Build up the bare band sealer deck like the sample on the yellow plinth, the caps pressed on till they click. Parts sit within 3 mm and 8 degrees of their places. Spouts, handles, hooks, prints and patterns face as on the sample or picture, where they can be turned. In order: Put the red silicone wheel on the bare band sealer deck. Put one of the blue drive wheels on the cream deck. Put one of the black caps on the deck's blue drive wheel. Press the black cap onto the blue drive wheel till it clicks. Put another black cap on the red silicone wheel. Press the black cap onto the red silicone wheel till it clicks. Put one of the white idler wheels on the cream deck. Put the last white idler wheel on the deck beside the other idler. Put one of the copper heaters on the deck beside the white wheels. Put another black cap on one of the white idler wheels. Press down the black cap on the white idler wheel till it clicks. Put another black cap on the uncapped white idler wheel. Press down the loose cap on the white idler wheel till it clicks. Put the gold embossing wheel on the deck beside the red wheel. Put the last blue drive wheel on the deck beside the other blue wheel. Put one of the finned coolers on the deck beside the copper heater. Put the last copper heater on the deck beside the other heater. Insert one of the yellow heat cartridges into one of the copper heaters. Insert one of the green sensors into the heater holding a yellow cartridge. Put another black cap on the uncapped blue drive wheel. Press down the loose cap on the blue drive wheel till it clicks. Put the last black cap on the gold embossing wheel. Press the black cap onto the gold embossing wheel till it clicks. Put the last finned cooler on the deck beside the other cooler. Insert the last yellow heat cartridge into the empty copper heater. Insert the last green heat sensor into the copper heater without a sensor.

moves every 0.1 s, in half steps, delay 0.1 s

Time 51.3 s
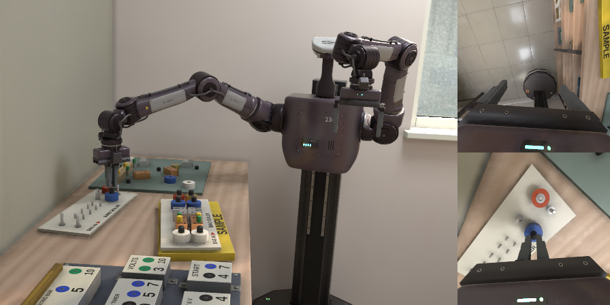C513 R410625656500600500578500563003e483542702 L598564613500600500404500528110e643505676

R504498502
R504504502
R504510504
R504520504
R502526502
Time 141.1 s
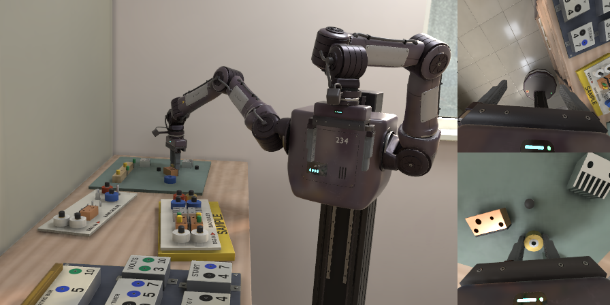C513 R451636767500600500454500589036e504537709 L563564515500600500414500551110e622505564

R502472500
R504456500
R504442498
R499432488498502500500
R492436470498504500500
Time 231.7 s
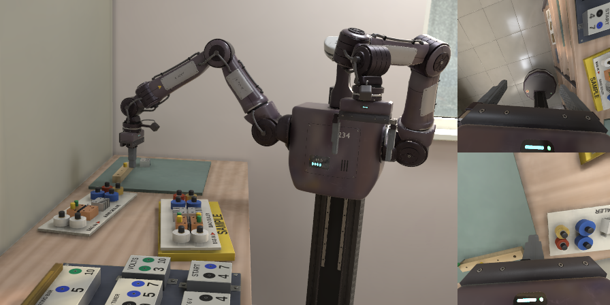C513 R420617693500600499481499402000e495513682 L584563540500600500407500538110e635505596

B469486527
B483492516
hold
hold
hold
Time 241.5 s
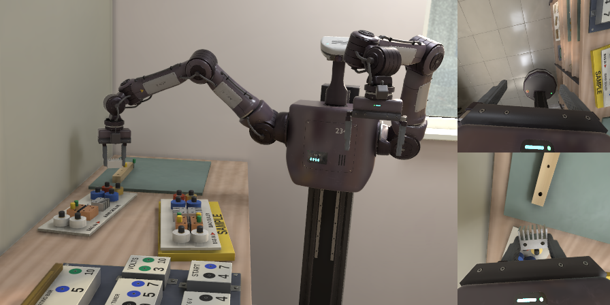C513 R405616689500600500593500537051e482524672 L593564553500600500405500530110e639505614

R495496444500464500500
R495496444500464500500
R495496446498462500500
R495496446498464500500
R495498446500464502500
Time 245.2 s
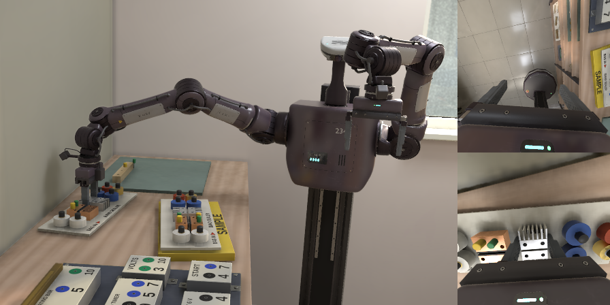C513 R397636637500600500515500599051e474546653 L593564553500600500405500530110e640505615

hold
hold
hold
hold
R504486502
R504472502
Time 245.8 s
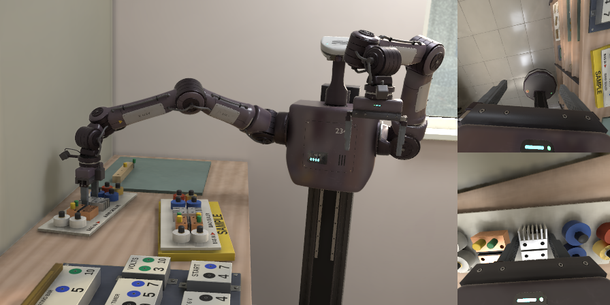C513 R397636637500600500515500599061e474546653 L593564553500600500405500530110e640505615

R504456500
R504444504
R505436520500504500500
R506436540500508500464
R508450568500518500500
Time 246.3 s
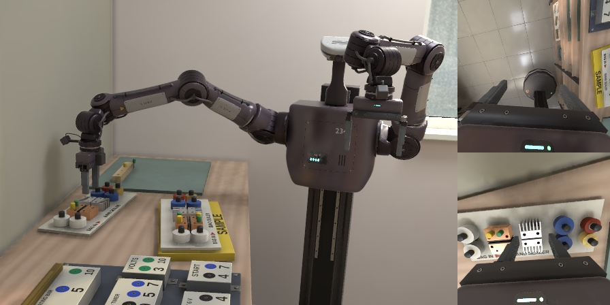C513 R398622640500600500518500598061e476540655 L593564553500600500405500530110e640505615

R509470590500526500500
R510486602500530500500
R510492604500530500500
R510496604500532500500
R510498604500532500500
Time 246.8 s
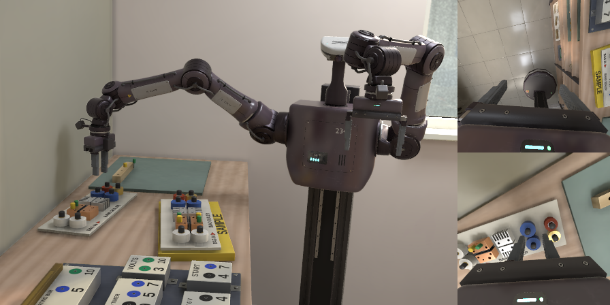C513 R399616665500600499542501591028e478531663 L593564554500600500405500530110e639505615

R510498604502530500500
R510498604502530500500e490504535
R510498604500532500500
R508498604500532500500
R510498604500532500500
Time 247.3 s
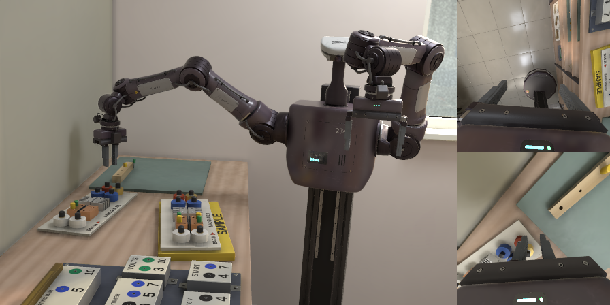C513 R401616693500600499567500574025e477529673 L593564553500600500405500530110e639505615

R510498604500530500500
R510498602502530500500
R510500602502532500500
R508502604500532500500
R508504602500530500500
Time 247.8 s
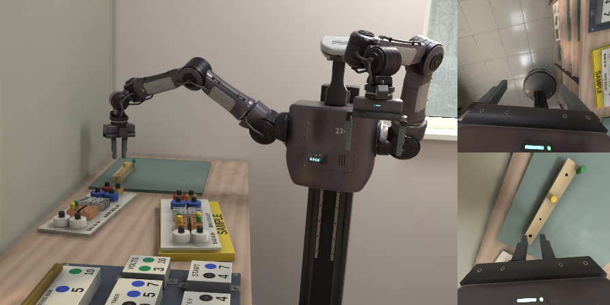C513 R403617722500600500586500551025e476531689 L593564553500600500405500530110e639505614

R510512592502524502500
R509520578502516502500
R505522548
R503522522500502500500
R502512508
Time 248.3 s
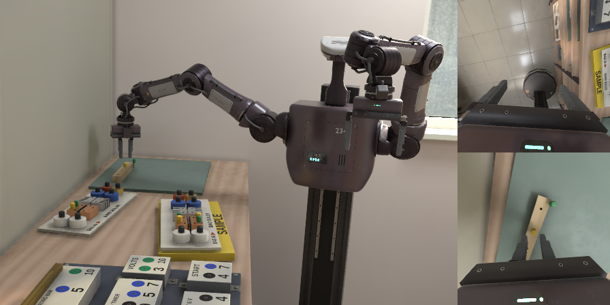C513 R404622741500600500593500536025e476537703 L593564554500600500405500530110e639505614

hold
hold
R502510502
R502522502
R502530500
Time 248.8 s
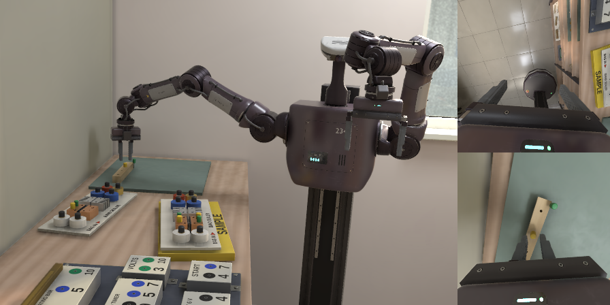C513 R404624742500600500593500536025e475538704 L593564553500600500405500530110e639505614

R502526500
R502514500
hold
hold
R502498502500500500496
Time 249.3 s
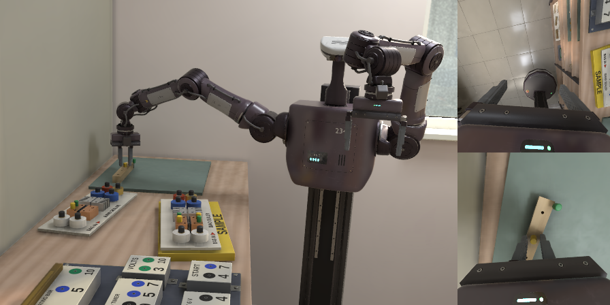C513 R404629742500600500593500536025e474541703 L593564553500600500405500530110e639505614

R502498502
hold
hold
hold
R504498500500500500496
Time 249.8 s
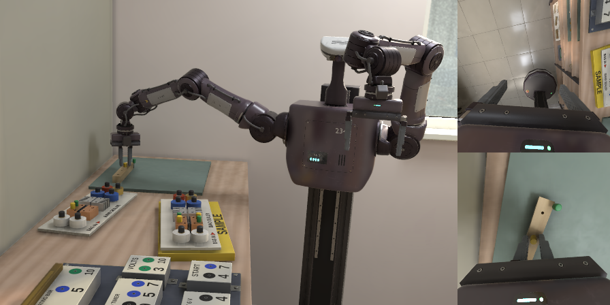C513 R404629742500600500593500536021e473541704 L593564553500600500405500530110e639505614

hold
R502498502500500502496
hold
R502498502500500500496
hold
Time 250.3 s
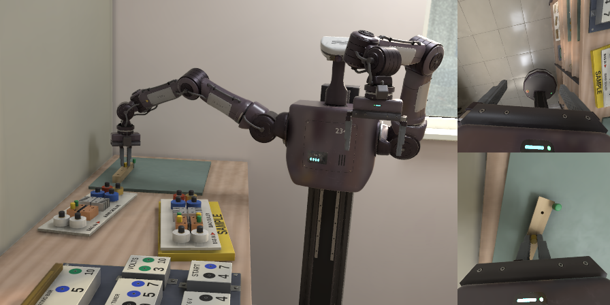C513 R404629742500600500593500536014e473541703 L593564553500600500405500530110e639505614

R502498502500500500496
hold
hold
R504486502
R504472502
R504454500
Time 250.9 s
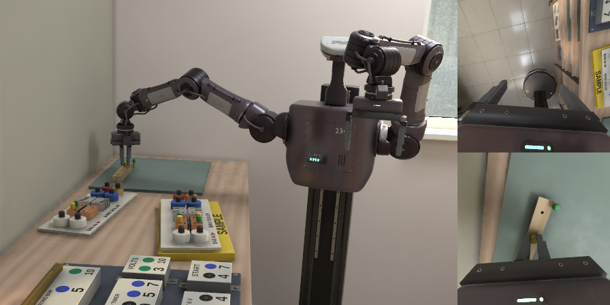C513 R404627742500600500593500536013e474541703 L593564553500600500405500530110e639505614

R502444498
R503438482500504500500
R504440460500508500500
R502454430500516500500
R502472406500526500500
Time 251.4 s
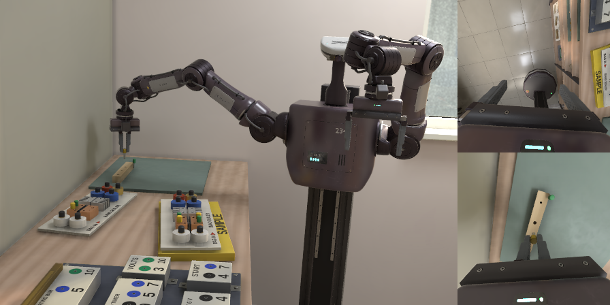C513 R404613736500600500595500532013e477533701 L593564554500600500405500530110e639505614

R502486398500532500500
R502494396498532500500
R504498398498534500500
R504498400498534500500
R504496398498534500500
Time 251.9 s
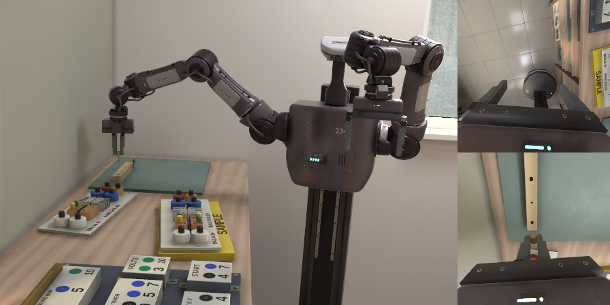C513 R404610707500600500600500501013e481523684 L593564553500600500405500530110e639505614

R502496396500534500500
R502498396500534500500
R502498398500534502500
R504498398500534502500
R502496398498534500500
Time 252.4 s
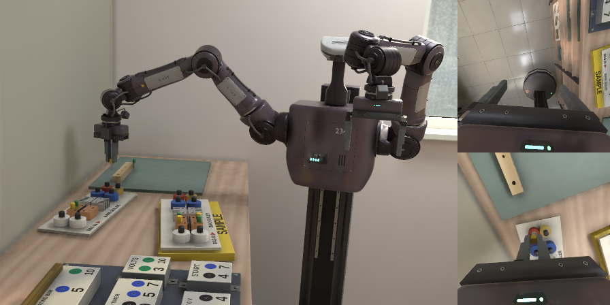C513 R404610678500600501595500469013e486519673 L593564553500600500405500530110e639505615

R502496398498534500500
R502498398500534500500
R502498398500534500500
R504496398498534500500
R504498398498534502500
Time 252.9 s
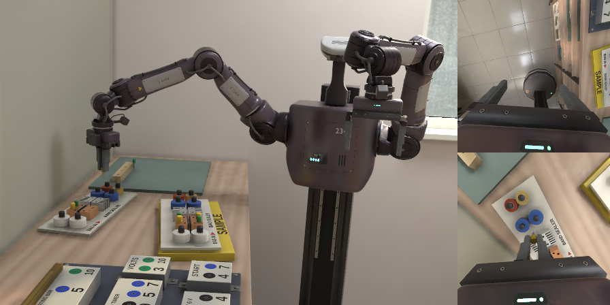C513 R404610649500600500580500440013e486520666 L593564553500600500405500530110e639505615

R502500398500532502500
R502506400500530500500
R502516406500526500500
R502532432500516500500
R501542458498506500500
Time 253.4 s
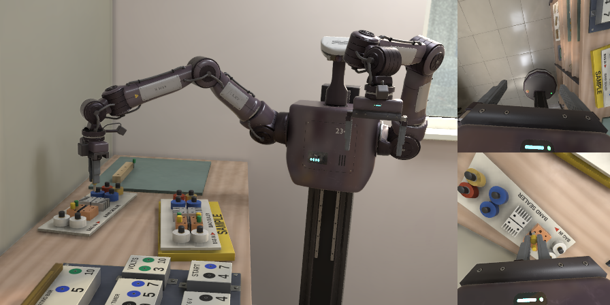C513 R405613622500600501560500420013e484527657 L593564553500600500405500530110e639505615

R503538482498502502500
R504526498
R504512502
hold
hold
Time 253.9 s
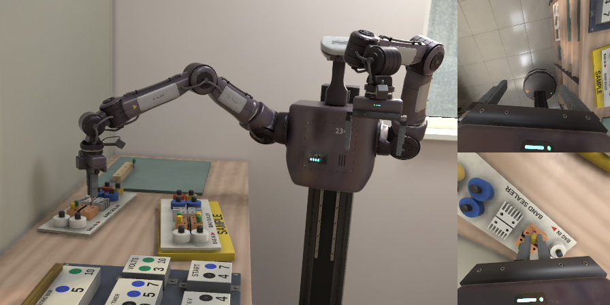C513 R405622618500600500559500419013e481532654 L593564554500600500405500530110e640505615

hold
R502504502
R502508502
R502508502
R504506502
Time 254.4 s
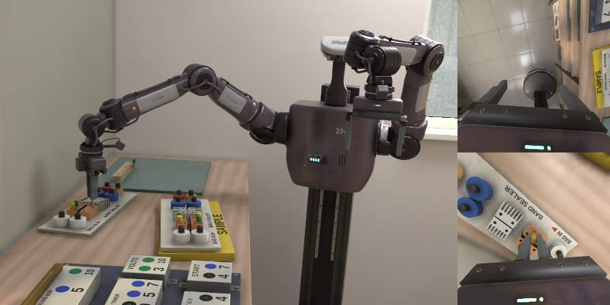C513 R404623618500600500559500419013e481533654 L593564553500600500405500530110e639505615

R504506502
R504506500
hold
R502498502
hold
hold
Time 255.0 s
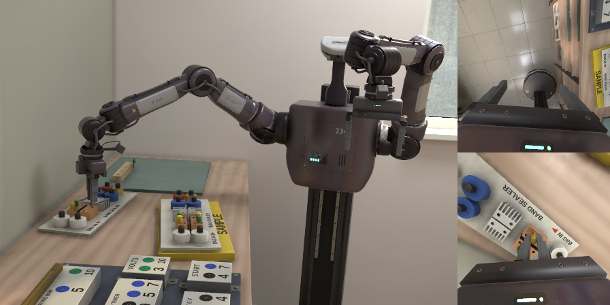C513 R404625618500600500559500419013e480533653 L593564553500600500405500530110e639505615

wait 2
R502506502
R502516502
R502522502
R502520502500500500510
R504510502
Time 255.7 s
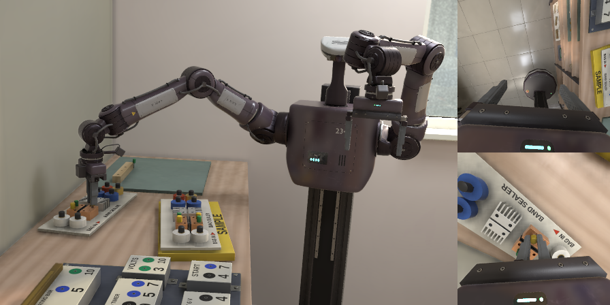C513 R404628618500600500559500419013e480535653 L593564553500600500405500530110e639505615

hold
hold
hold
hold
R502484502
R502468504
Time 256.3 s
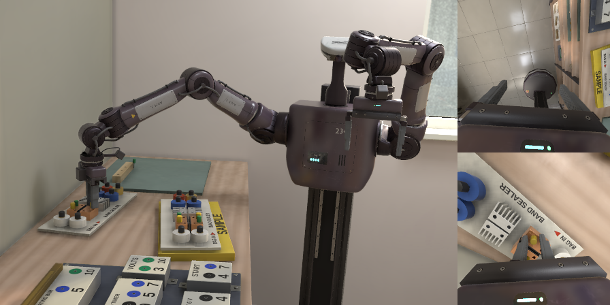C513 R404630618500600500559500419023e479536653 L593564553500600500405500530110e639505615

R503450520500506500500
R507440542500512500500
R506450566500520500500
R507468582500530500500
R505486584500536500500
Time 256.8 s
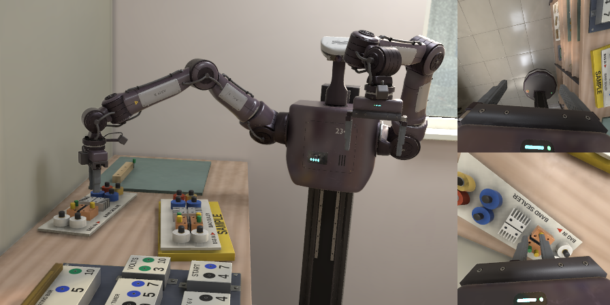C513 R405618626500600500551500414023e482527658 L593564553500600500405500530110e640505615

R505494580500536500500
R507496576500536500500
R507496576500538500500
R507498578500538500500
R505498578502536500500
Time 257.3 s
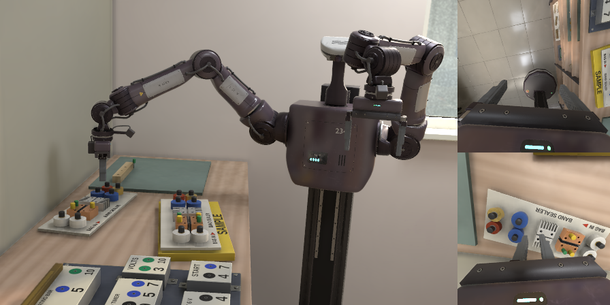C513 R406617648500600500519500402023e484521670 L593564553500600500405500530110e639505615

R505498576502536500500e501494524
R507498576500536500500e502494526
R507498576500536500500
R505498576500536500500
R505498576500536500500
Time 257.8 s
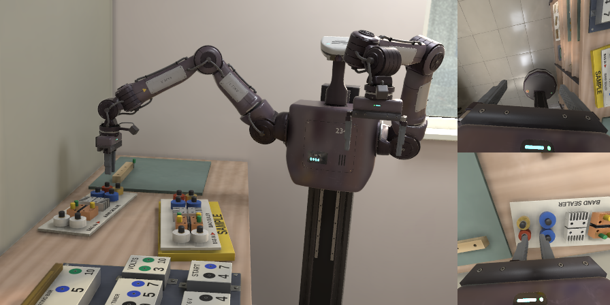C513 R406617669500600500484500401023e486518680 L593564553500600500405500530110e639505614

R507498576500536500500
R507496576502536500500
R505496576502536500500
R505498576500536500500
R507500576500536500500
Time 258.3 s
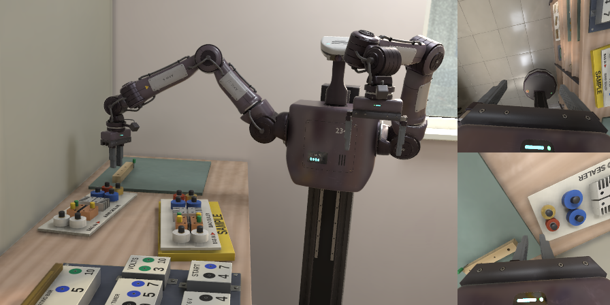C513 R407616690500600500451500413023e487518690 L593564553500600500405500530110e639505614

R507498576500536500500
R505496576500536500500
R505498576500538500500
R505498576502538500500
R505498576502536500500
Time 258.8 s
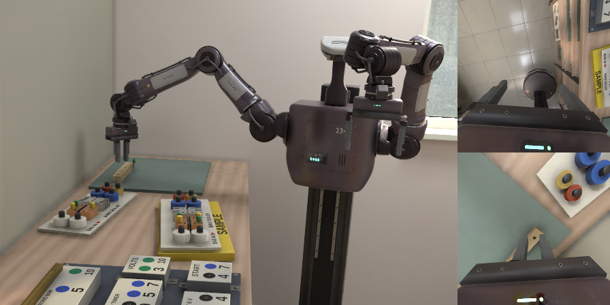C513 R408617710500600499424500436023e487520700 L593564554500600500405500530110e639505614

R507498576500536500500
R507498576500536500500
R505498578500536500500
R505498576500536500500
R505498576502536500500
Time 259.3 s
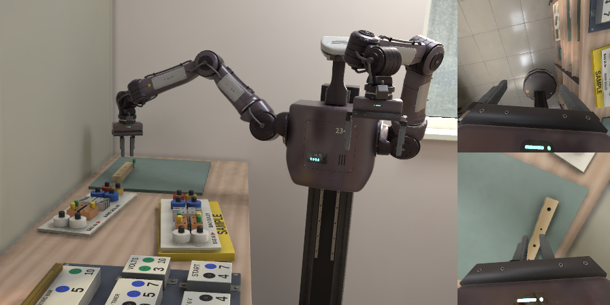C513 R409617731500600499406500466023e486525708 L593564554500600500405500530110e639505614

R505500578502536502500
R507504580500536502500
R507512584500528500500
R505520580500520500500
R503524552500512500500
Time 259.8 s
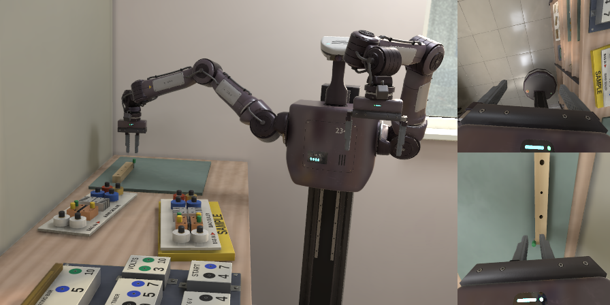C513 R409618753500600500400500498023e484533716 L593564553500600500405500530110e639505614

R504522526
R502512508
hold
hold
R504498502
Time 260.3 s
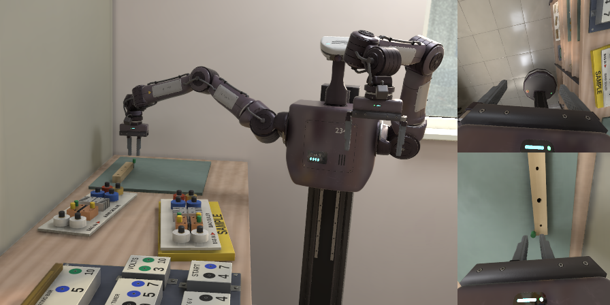C513 R409623761500600500400500503023e482539719 L593564553500600500405500530110e639505614

R504500502
R504512502
R504522502
R502528502
R502526502
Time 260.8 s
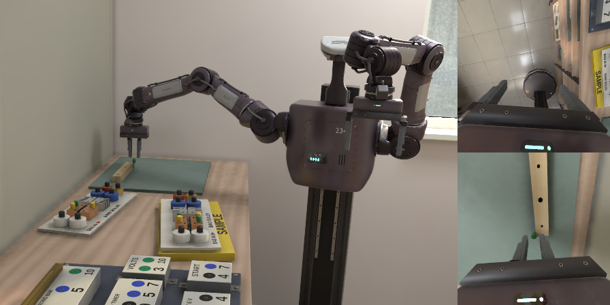C513 R410625761500600500400500503023e482540720 L593564553500600500405500530110e639505614

R502516502
hold
hold
R504496500500500500496
hold
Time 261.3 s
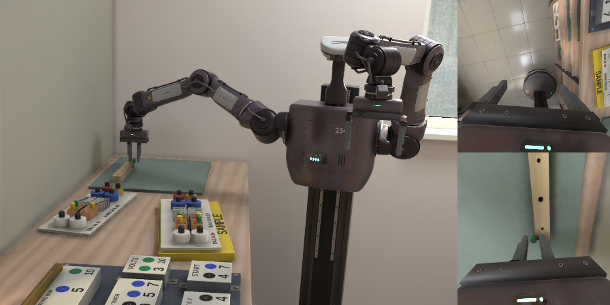C513 R410629761500600500400500503023e482541720 L593564553500600500405500530110e639505614

hold
hold
hold
R502498500500500500496
hold
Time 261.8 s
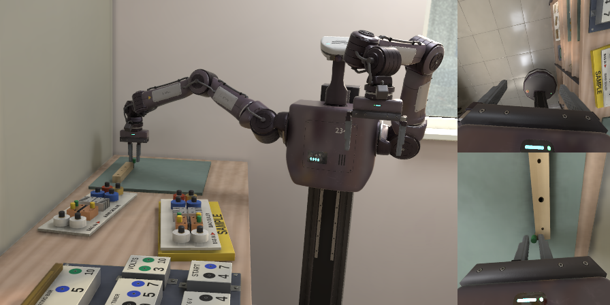C513 R410629761500600500400500503015e482541720 L593564554500600500405500530110e639505614

R502498502500500502496
hold
R504500502500500500497
hold
R502498500500500500497
hold
